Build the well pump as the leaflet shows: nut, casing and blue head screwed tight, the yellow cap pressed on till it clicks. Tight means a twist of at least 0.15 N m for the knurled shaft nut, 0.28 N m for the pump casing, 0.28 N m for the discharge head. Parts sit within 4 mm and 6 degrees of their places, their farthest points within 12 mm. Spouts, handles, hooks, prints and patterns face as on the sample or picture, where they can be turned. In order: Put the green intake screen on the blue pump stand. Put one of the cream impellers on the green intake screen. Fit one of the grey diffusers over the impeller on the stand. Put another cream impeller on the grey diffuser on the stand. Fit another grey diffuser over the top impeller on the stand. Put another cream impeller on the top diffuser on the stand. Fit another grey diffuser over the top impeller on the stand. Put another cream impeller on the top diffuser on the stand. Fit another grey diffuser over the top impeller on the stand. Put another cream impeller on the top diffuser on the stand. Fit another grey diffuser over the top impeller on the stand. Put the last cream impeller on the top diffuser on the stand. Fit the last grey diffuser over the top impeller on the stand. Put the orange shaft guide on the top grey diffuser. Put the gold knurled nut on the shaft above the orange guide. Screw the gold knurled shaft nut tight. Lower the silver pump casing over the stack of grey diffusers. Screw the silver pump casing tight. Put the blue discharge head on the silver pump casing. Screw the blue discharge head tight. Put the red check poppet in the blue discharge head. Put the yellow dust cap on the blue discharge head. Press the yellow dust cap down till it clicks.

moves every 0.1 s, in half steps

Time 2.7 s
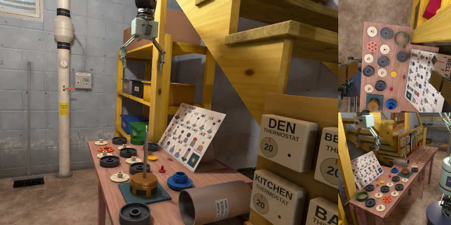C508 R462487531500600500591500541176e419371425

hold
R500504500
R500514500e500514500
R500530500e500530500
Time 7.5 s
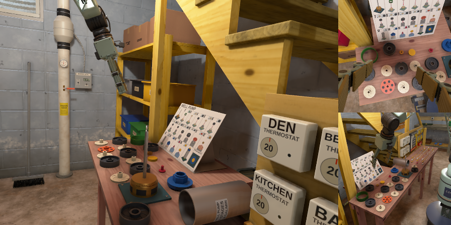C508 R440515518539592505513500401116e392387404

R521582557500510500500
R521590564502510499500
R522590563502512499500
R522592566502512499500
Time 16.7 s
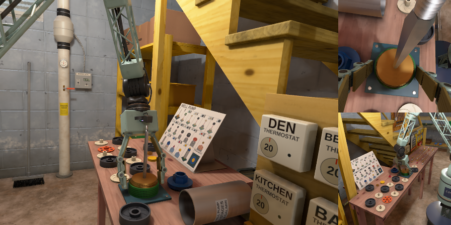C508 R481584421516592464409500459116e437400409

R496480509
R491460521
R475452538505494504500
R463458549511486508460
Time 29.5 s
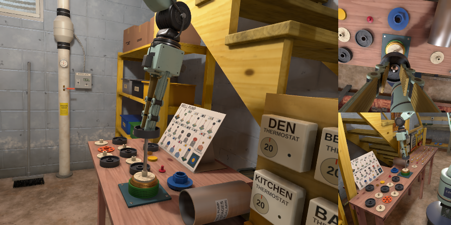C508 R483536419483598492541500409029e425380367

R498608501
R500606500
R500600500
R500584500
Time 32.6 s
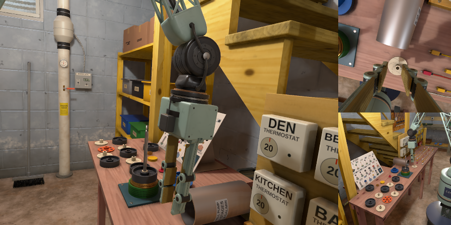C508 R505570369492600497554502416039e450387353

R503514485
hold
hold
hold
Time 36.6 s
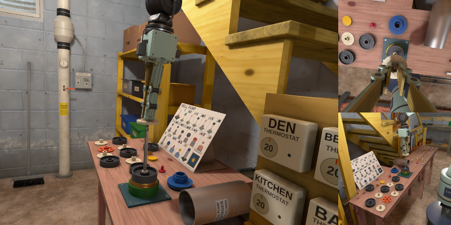C508 R483524418492600497541500409016e413375359

R498532501
R500548500
R500556500
R500570500
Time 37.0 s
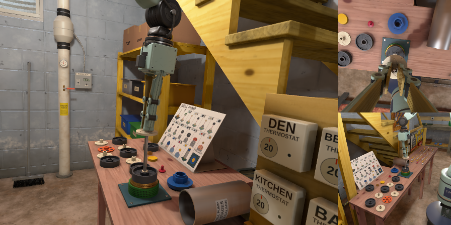C508 R482533419492600496541500409016e417377362

R500582500
R500590500
R500596500
R500592500
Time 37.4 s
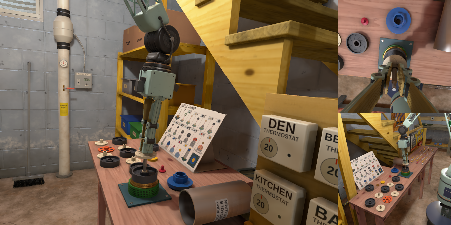C508 R482554419492600496541500409016e427382371

R500580500
R499556498
R500534500502500499523
R500516500
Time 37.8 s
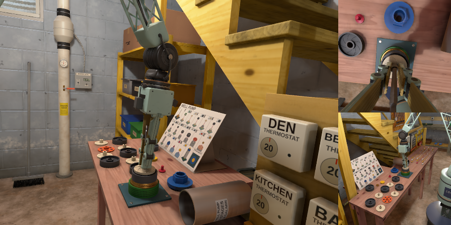C508 R482565419492600497541500409024e435386377

R502508499
hold
hold
hold
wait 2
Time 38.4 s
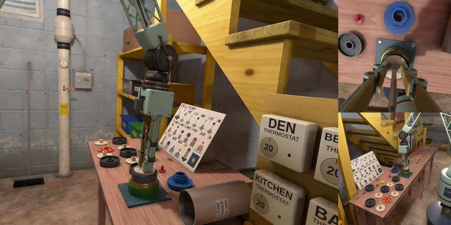C508 R483566418492600497541500409039e436386377

R509480504
R523462513
R543464538
R553484565499500498500
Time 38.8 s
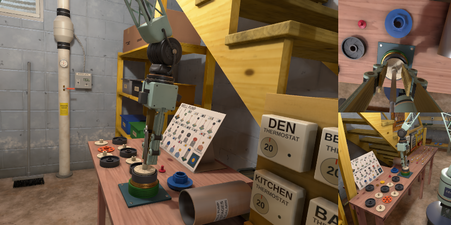C508 R487560422492600497541501409039e435385376

R518502584502500495500
R469512591503500489500
R441522593507500487500
R444530594506500490500
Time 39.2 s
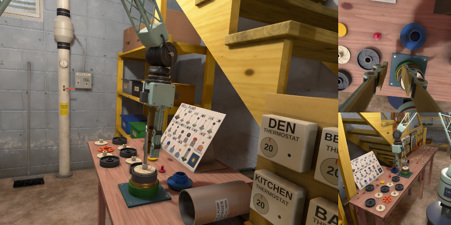C508 R485562440498600497541499409039e433388386

R454534593506500494500
R468536592
R480532569
R489522547
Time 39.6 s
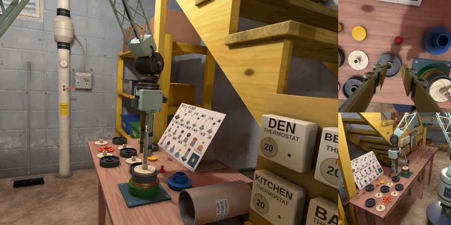C508 R478569457501600498541498409039e432393399

R496510522
R498504510
hold
hold
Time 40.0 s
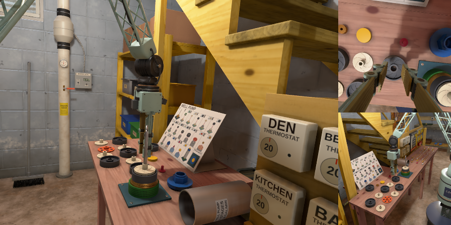C508 R477570460500600499541499409039e432394401

R493514495
R486530494
R483546493
R484552495
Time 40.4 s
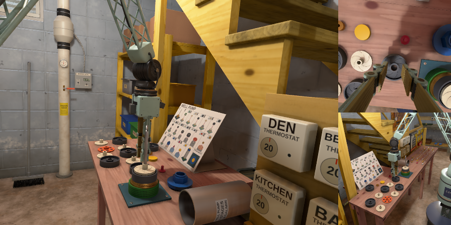C508 R475576459500600500541500409039e433396403

R488548495
R496536500500500500481
R499520498
R500510500
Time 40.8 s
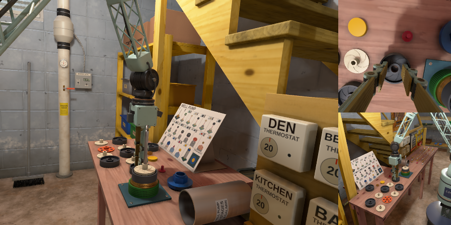C508 R473584459500600499541500409036e436399408

R499502498
hold
hold
hold
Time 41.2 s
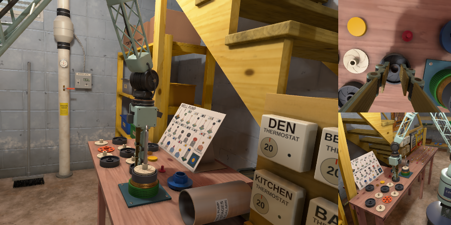C508 R473584458500600500541500409029e436399408

hold
R502472499
R502444495
R505414479
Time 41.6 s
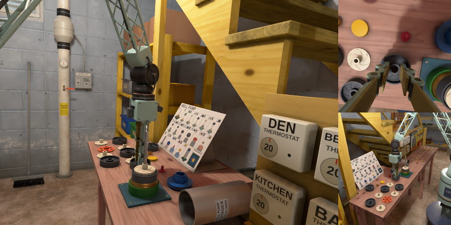C508 R473576457500600500541500409029e434396404

R509404466
R510394451
R511396449
R512398446
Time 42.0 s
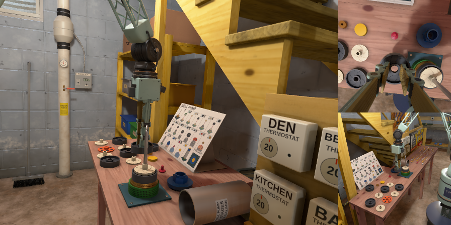C508 R476555448500600501541501409029e425386386

R512398446
R512398446
R513398448
R512398446
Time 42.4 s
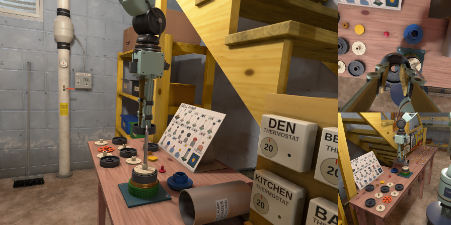C508 R478533437500600501541501409029e415378369

R514404441
R518428427
R519460417
R514496433
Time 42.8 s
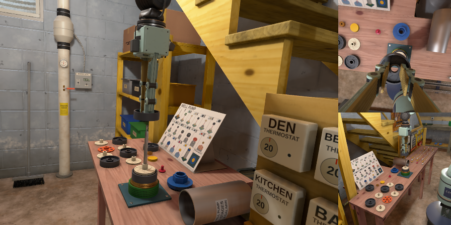C508 R481520421500600502541502409029e406374355

R509518461
R506520486
hold
hold
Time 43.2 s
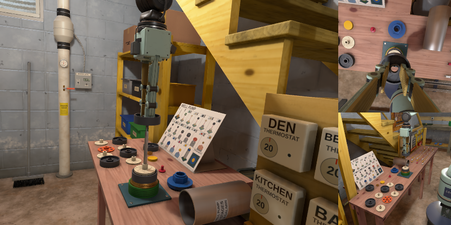C508 R482523418500600500541500409029e407374355

hold
R500516500
R500534500
R503562501
